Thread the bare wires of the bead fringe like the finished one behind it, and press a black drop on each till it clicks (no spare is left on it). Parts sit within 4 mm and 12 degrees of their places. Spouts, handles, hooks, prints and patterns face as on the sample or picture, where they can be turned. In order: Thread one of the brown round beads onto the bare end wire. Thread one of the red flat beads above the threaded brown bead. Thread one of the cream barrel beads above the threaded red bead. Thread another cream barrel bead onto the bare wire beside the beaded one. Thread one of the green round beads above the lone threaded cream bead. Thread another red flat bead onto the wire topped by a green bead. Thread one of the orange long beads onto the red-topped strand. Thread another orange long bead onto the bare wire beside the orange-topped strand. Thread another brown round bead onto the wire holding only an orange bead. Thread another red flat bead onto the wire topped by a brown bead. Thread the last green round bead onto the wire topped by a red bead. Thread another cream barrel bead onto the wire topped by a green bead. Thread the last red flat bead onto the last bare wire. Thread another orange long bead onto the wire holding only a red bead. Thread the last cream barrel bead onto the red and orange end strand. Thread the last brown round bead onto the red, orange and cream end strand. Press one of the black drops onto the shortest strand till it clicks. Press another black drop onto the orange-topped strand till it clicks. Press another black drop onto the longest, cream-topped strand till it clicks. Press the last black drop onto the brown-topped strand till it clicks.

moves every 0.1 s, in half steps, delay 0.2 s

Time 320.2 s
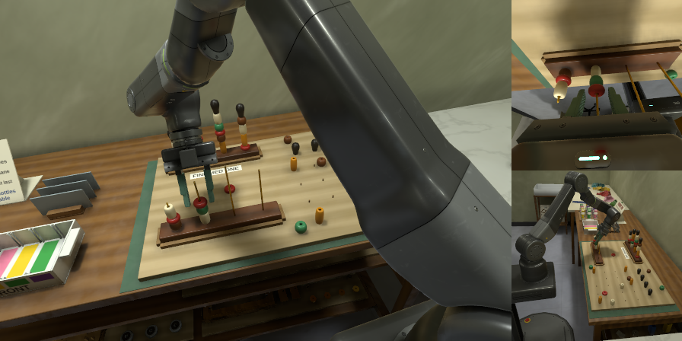C538 R459608361509587451598500518043e496498331

R549476563500504500500
R569488571
R581498570500502500491
R585504567500502500500
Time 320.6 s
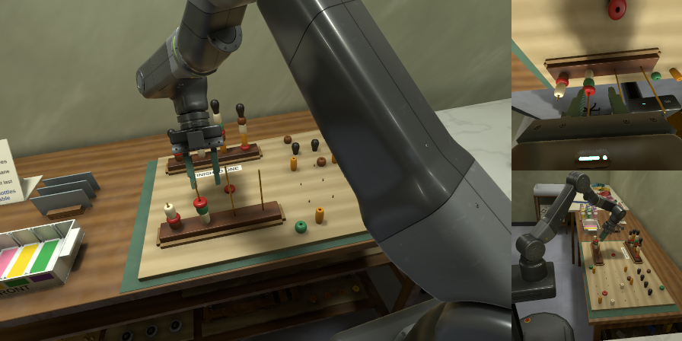C538 R464602371508587451599500516043e500498335

R586508565500502500500
R588510564500502500500
R588510564502502500500
R588510564502504500500
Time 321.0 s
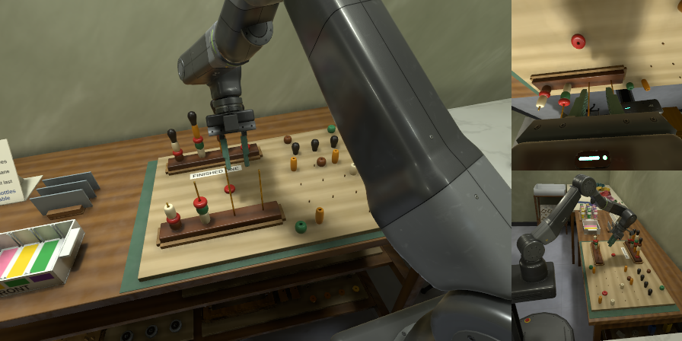C538 R482603386507586450599501515034e508500344

R588514564
R588518562500502500500
R581524558
R569534550500502500500
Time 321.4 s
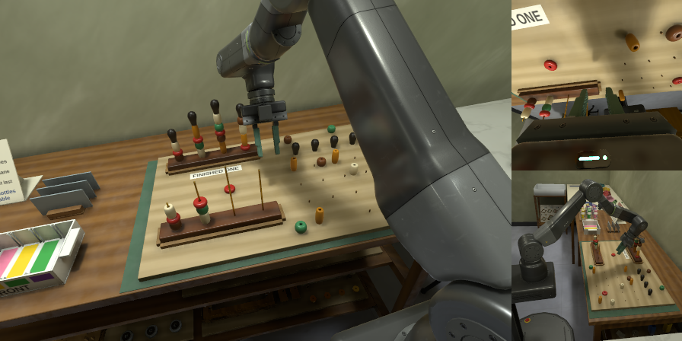C538 R501606401506587450599501512034e517504354

R549538534
R524534515
R507524503
hold
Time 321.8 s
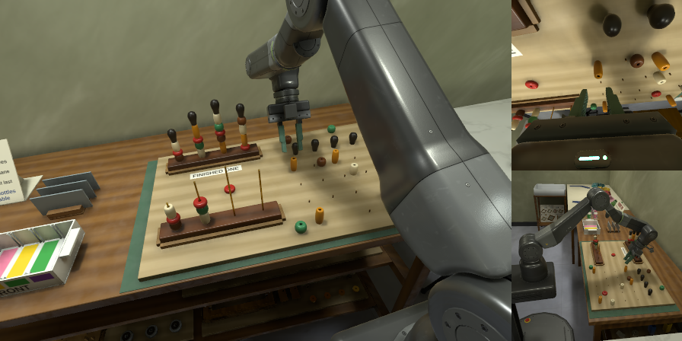C538 R516613412505586450599501511034e524512363

hold
hold
R500508498
R498526498
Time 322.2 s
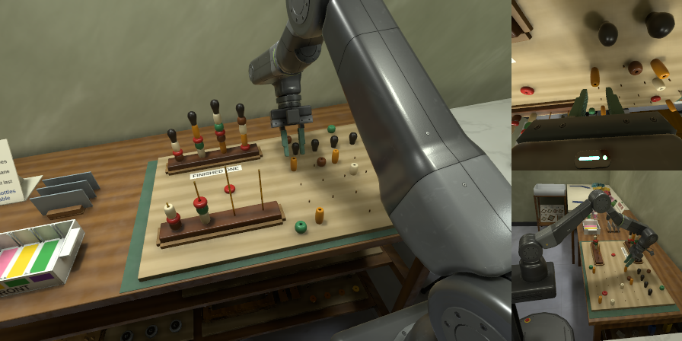C538 R517616412505587450599501511034e524514364

R498540498
R498544498
R500536498
R502522498
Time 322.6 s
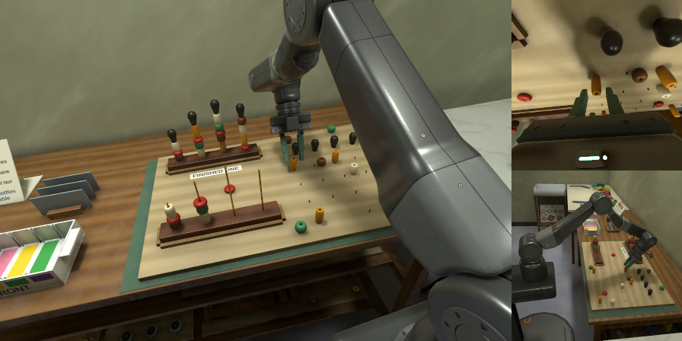C538 R516622412505586450599501511034e523517366

R502510498502500500482
hold
hold
hold
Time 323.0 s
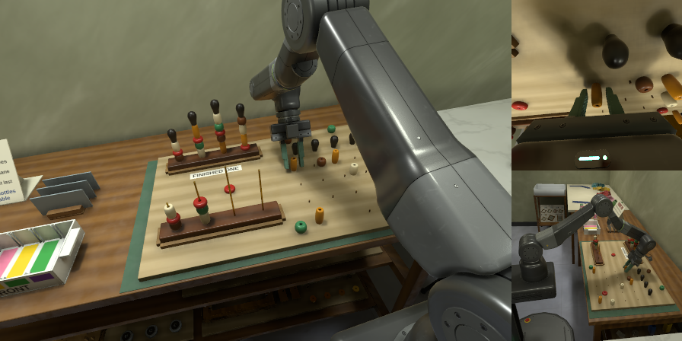C538 R516627412505587451599500511034e523520367

hold
hold
R502498500500500500496
hold
R500500498
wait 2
R500484498
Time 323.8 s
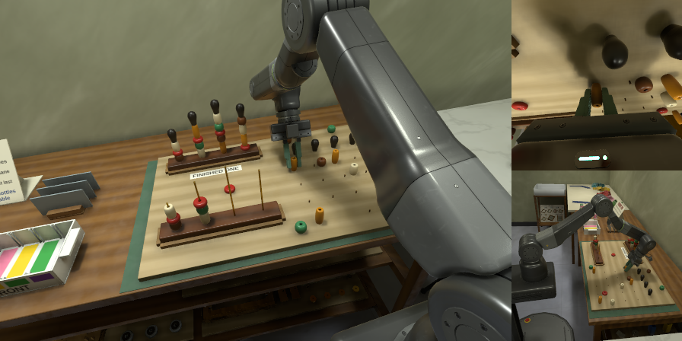C538 R516627412505587451599500511019e523520367

R497466495
R479446478
R458436460
R439438448500498500500
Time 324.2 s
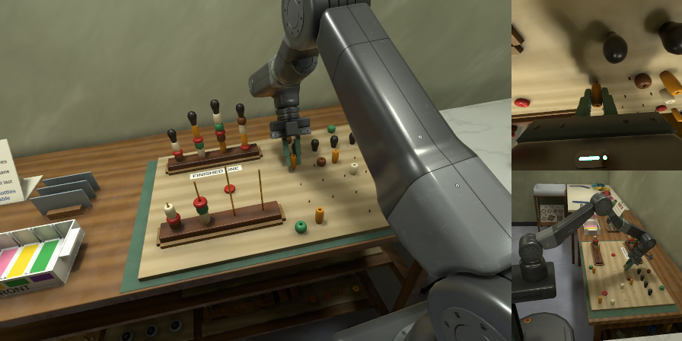C538 R516624412505587451599500511019e523518366

R429446440498496500500
R424452437
R424456435500498500500
R424458435500498500500
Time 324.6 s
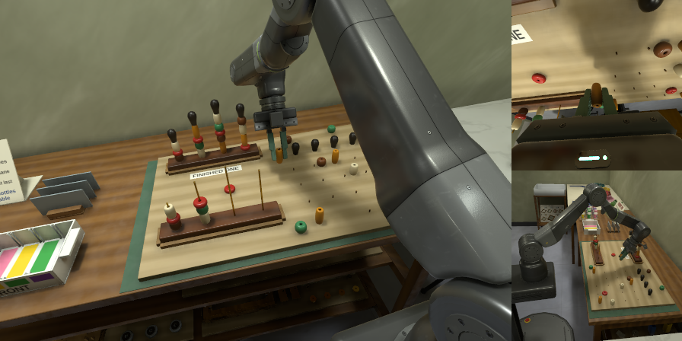C538 R504611402506587451599500513019e518507356

R424458435500498500500
R424458435498498500500
R425458433498498500500
R424458435500498500500
